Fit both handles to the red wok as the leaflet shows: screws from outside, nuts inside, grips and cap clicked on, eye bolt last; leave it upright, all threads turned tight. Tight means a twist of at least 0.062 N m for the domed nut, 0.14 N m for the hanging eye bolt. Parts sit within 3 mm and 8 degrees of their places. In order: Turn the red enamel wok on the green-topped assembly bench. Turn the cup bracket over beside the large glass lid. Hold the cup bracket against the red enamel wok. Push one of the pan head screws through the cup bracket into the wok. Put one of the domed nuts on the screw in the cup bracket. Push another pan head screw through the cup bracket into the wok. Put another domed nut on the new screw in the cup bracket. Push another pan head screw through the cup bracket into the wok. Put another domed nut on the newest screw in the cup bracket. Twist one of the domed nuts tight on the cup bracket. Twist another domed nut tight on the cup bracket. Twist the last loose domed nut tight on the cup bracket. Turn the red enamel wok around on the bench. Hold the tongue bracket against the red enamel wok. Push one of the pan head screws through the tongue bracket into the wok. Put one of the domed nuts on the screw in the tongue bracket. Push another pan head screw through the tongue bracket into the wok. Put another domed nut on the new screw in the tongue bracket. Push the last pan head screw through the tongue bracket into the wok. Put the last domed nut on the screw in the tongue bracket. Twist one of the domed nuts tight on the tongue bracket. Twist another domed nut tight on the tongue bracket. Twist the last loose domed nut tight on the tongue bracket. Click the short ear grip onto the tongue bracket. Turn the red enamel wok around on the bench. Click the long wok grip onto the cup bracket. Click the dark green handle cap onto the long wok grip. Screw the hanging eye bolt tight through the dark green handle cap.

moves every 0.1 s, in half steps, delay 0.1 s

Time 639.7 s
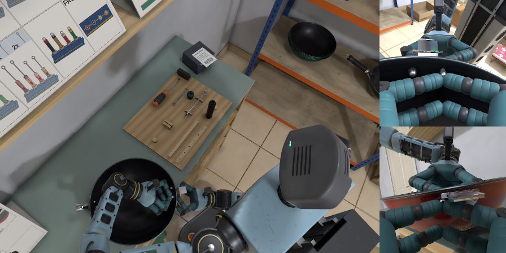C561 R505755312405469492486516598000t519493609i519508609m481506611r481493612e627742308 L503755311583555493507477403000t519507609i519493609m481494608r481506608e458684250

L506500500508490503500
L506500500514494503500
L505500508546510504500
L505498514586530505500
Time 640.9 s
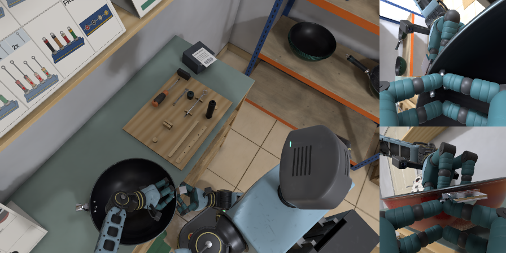C561 R505755312405469492486516598000t519493609i519508609m481506611r481493612e627742308 L504751317577553534461583460000t519507609i519493609m481494608r481506608e465684232

L512480497633554523500
L513482493631558523500
L513484489628564524500
L513484487628568524500e480516543
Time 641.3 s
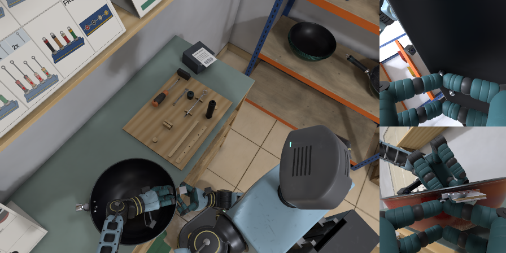C561 R505755312405469492486516598000t519493609i519508609m481506611r481493612e627742307 L505748317584535543449578536000t519507609i519493608m481494608r481506608e465685232

L511488483630566525500e480514547
L510490481633562521500
L508496477635558515500
L506500476636558511500
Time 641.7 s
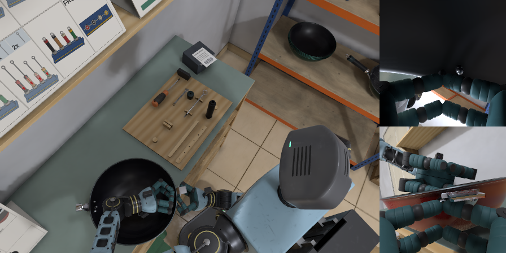C561 R505755312405469492487516598000t519493609i519508609m481506611r481493612e627742307 L507745314593520529466524591000t519507609i519493608m481494608r481506608e462687238

L504506476638562509500
L502508478636564511500
L499514482637566515500
L497516486637566519500
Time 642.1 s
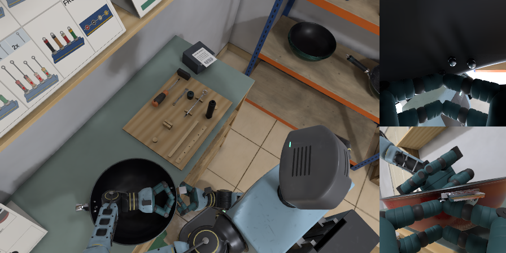C561 R505755312405469492487516598000t519493609i519508609m481506611r481493612e627742307 L507746310599512508499451587000t519507609i519493608m481494608r481506608e460691246

L497518488637566521500e493500532
L497520492637564523500
L494520498639560523500
L494522502641558523500
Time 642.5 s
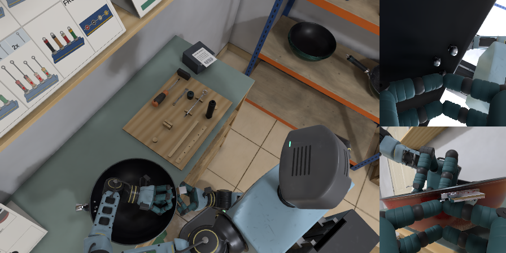C561 R505755312405469492487516598000t519493609i519508609m481506611r481493612e627742307 L506749307596526487528408526000t519507609i519493608m481494608r481506608e459693251

L494520505641554519500
L495518510633552517500
L497512508595538512500
L500506506554522506500
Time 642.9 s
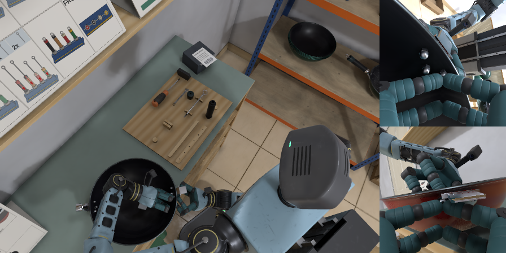C561 R505755312405469492486516598000t519493609i519508609m481506611r481493612e627742307 L505752308588545486535418454000t519507609i519493609m481494608r481506608e460691248

hold
L504502500506502500500
L504500500
hold
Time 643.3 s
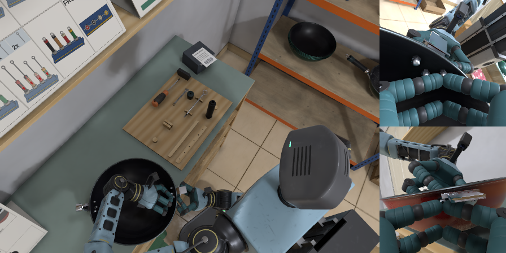C561 R505755312405469492486516598000t519493609i519508609m481506611r481493612e627742308 L504754309585552491530439426000t519507609i519493609m481494608r481506608e460691246

hold
Lt500499499i500503498m500502499r500498499
Lt500500499i500499500m500500501r500500501
Lt500502500i500498500m500497500r500503500
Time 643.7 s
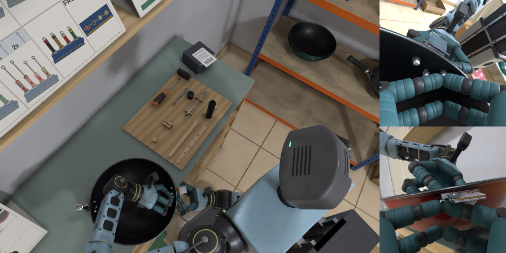C561 R505755312405469492486516598000t519493609i519508609m481506611r481493612e627742307 L504754309585552491530439426000t519507609i519493609m481494608r481506608e460691246

Lt500505500i500495500m500495499r500505499
Lt500507500i500493500m500494499r500506499
Lt500506500m500495500r500505500
Li500496501r500504501
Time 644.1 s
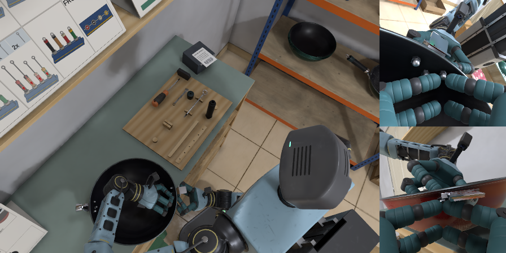C561 R505755312405469492486516598000t519493609i519508609m481506611r481493612e627742307 L504754309585552491530439426006t519511609i519489608m481489608r481510608e460691246

Lt500501501
Li500498502
hold
L502496498480488502500i500497502
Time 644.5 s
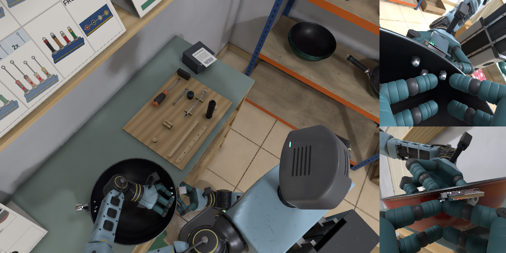C561 R505755312405469492486516598000t519493609i519508609m481506611r481493612e627742308 L504754309585553491530439426011t519514609i519487608m481487609r481514609e460691246

L502490494443468505500
L505484490405452504500
L507480491380446496500i500498502e494498522
L510478495367444487500i500500501
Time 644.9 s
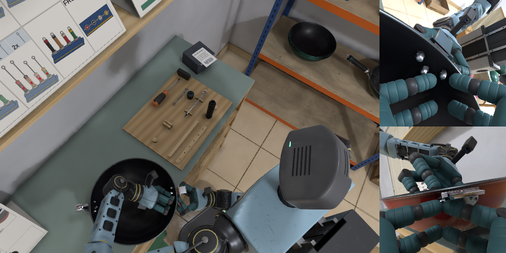C561 R505755312405469492486516598000t519493609i519508609m481506611r481493612e627742307 L504753309585552491537429440012t519514609i519486609m481486609r481514609e460690245

L510478499363444481500i500501500
L510478503361440479500i500502499
L509480507361438479500
L509482511363436479500
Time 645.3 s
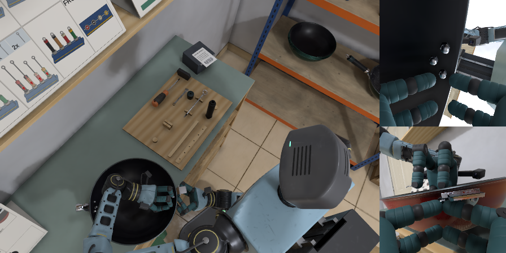C561 R505755312405469492487516598000t519493609i519508609m481506611r481493612e627742307 L506749308593534486536410525013t519514609i519485610m481486609r481514609e459691250

L509484515365434481500
L507486519365434485500e504484470
L506490521364434489500
L502494522364436489500
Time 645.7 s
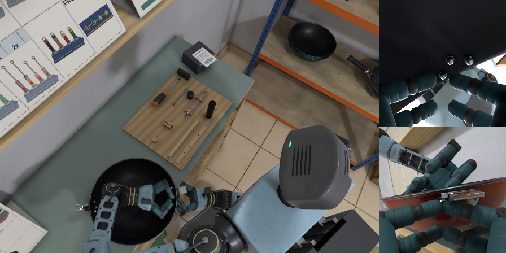C561 R505755312405469492486516598000t519493609i519508609m481506611r481493612e627742307 L507746310598519499511445583012t519514609i519486609m481486609r481514609e460691248

L500498522364440489500
L498502522365438483500
L494506520367436477500
L493510517370432473500
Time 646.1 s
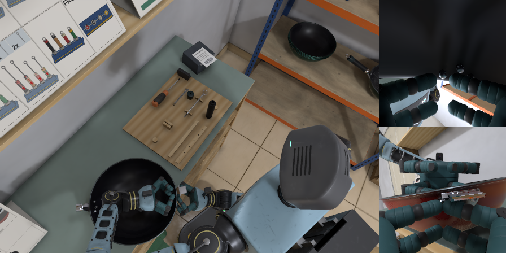C561 R505755312405469492486516598000t519493609i519508609m481506611r481493612e627742308 L507746314595521522473526593012t519514609i519486609m481486609r481514609e461688242

L491514513372430474500
L493516509372432476500
L494518505369438477500
L494518502369442477500
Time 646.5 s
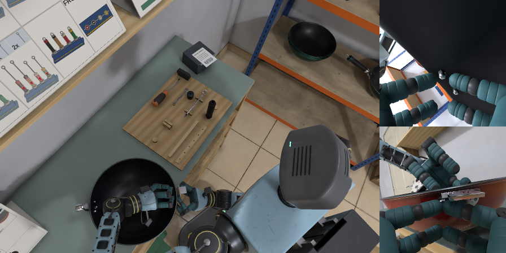C561 R505755312405469492486516598000t519493609i519508609m481506611r481493612e627742308 L505748317587530539455582537012t519514609i519486609m481486609r481514609e464686235

L494520498367444477500
L494518496368448475500
L497518492366450471500
L499516488364452467500e481498539
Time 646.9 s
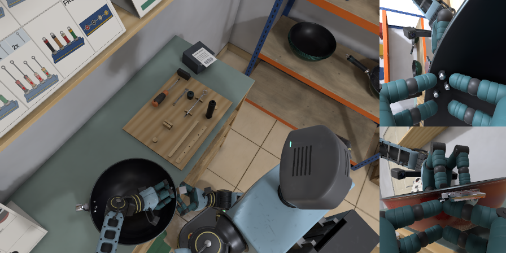C561 R505755312405469492486516598000t519493609i519508609m481506611r481493612e627742308 L504751317581546538465588469012t519514609i519486609m481486609r481514609e465684233

L501516482364448467500e483498537
L504512480366444473500e485494533
L506506476365442481500e488490527
L506502480387452489500e490490523
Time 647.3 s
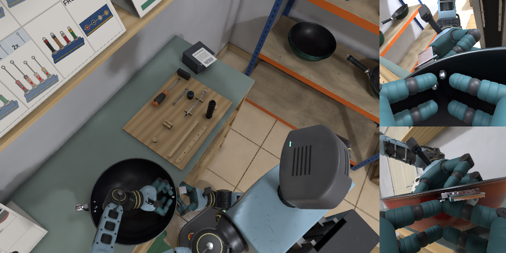C561 R505755312405469492487516598000t519493609i519508609m481506611r481493612e627742307 L503754314582554521500536407012t519514609i519486609m481486609r481514609e462684238

L505500488426470496500e495496514
L502500494464486499500e498500506
hold
hold
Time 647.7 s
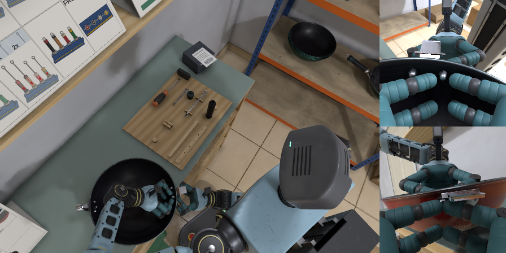C561 R505755312405469492486516598000t519493609i519508609m481506611r481493612e627742307 L504755312581557510520487403012t519514609i519486609m481486609r481514609e461683241

hold
Lt500495500i500505500m500505500r500495500
L502498498
Lt500495500i500505500r500495500
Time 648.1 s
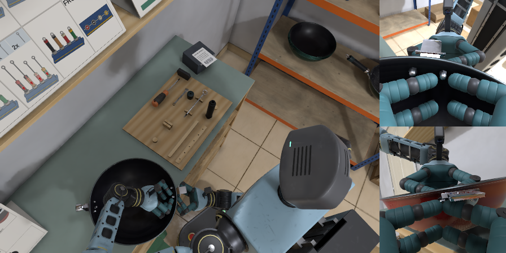C561 R505755312405469492486516598000t519493609i519508609m481506611r481493612e627742307 L504755312581558509521486403008t519512609i519488609m481488609r481512609e461683241

Lt500495500i500505500m500505500r500495500
Lt500495500i500505500m500505501r500495500
L502500500508502501500t500497500i500501500m500503501r500497500
L504500506542518501500t500498497i500504496m500502497r500497497
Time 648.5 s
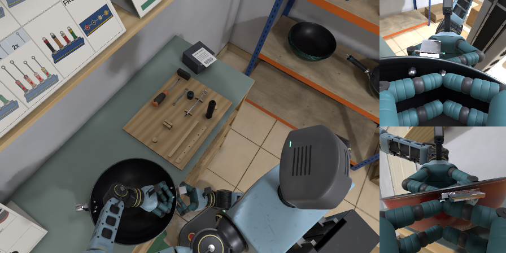C561 R505755312405469492486516598000t519493609i519508609m481506611r481493612e627742307 L503755311581557509521486403000t519507610i519492610m481493609r481507610e461683241

L503500514582534505500
L504496520613550511500t500496497i500507495m500504496r500495496
L502494520627554520500i500507496m500505497r500495497
L505488518632552529500
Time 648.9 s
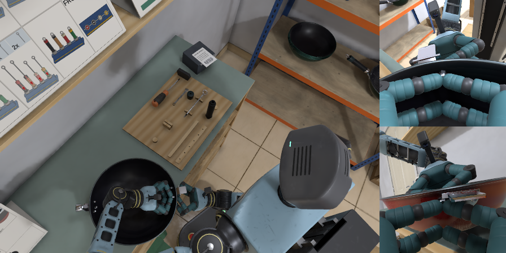C561 R505755312405469492486516598000t519493609i519508609m481506611r481493612e627742307 L504755314582554518502529404000t519507609i519492609m481494608r481506608e462684239

L505484516634548535500t500495498i500508496m500506497r500494497
L507480513636548533500
L509480509634548531500t500495497i500509494m500507496r500493496
L512480505634550527500
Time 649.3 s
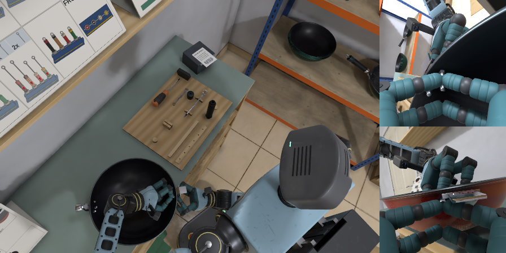C561 R505755312405469492486516598000t519493609i519508609m481506611r481493612e627742308 L504752317580548534471583452000t519506610i519493610m481494608r481505609e464684234

L512480501634552525500t500494495i500510492m500508494r500492494
L514480497633556523500
L515482493631560523500t500493495i500511492m500509493r500491493e485512533
L515482491630566525500e482514545
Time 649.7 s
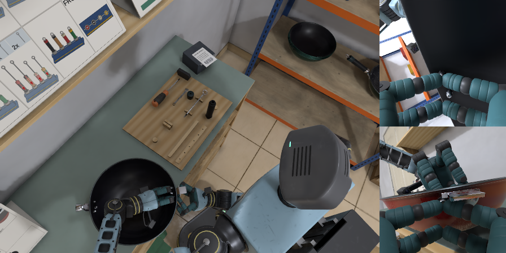C561 R505755312405469492486516598000t519493609i519508610m481506611r481493612e627742307 L505749317585534540456588519000t519506610i519493609m481494609r481505609e464685234

L515486487630568527500t500492494i500512491m500510492r500490492e482512547
L513488483632566525500
L512492479633562521500t500491493i500513490m500511491r500489491
L508496477635560515500i500514489r500489490
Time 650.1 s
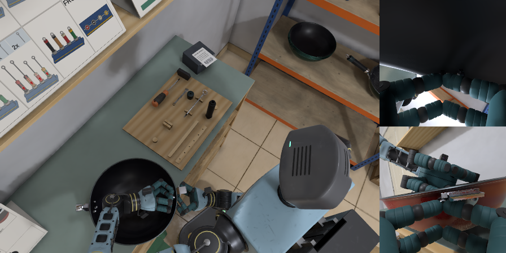C561 R505755312405469492487516598000t519493609i519508609m481506611r481493612e627742307 L507746315595521525469535589000t519506610i519493609m481495608r481505609e462687240

L506500476636560511500t500491492i500514488m500512490r500488489
L504504478636564511500
L502508478636566511500t500490492i500515487m500513489r500487489
L499512482635568515500i500516486r500487488e493508534
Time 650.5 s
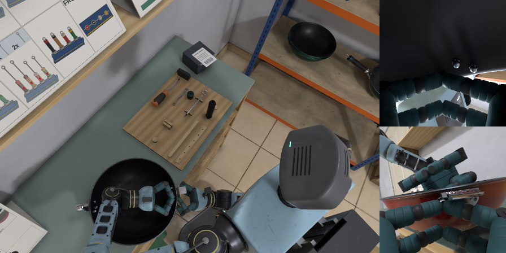C561 R505755312405469492487516598000t519493609i519508609m481506611r481493612e627742307 L507746311598517505502462592000t519506609i519493610m481495608r481505608e460691246

L499514484635566517500e494500526
L497516488637566521500
L497518492637564523500
L496520496639560523500
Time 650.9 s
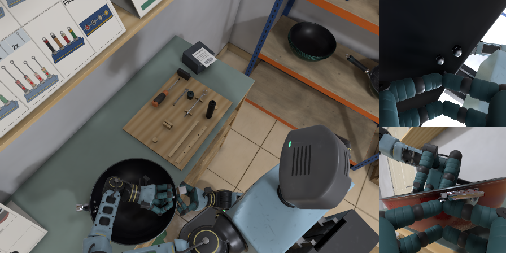C561 R505755312405469492487516598000t519493609i519508609m481506611r481493612e627742307 L506749308594531487533412535000t519506609i519493610m481495608r481505608e459692250

L496520500639558521500
L496520506639556519500
L495518508631552517500
L497512508595538512500
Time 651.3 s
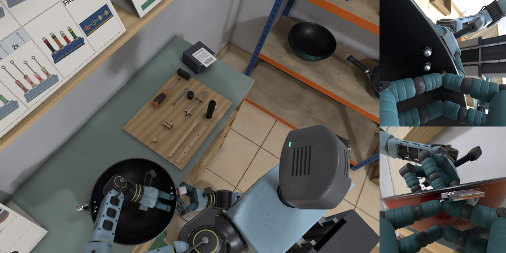C561 R505755312405469492486516598000t519492609i519508609m481506611r481493612e627742307 L505752308585552491542422454000t519506609i519493610m481495608r481505608e460690246

L500506504556522507500
hold
L502500500506502500500
hold
